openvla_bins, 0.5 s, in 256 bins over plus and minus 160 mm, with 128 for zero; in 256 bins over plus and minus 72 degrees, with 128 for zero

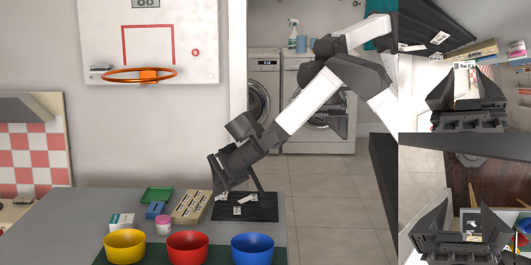R 420 -1 1450, 7 96 28, -21 29 -93, 75. L 64 159 1366, -57 46 68, -67 22 -71, 49. Camera 603, -3 -96 -27

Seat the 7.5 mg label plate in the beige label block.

128 128 128 128 128 128 255 74 118 178 128 98 120 132
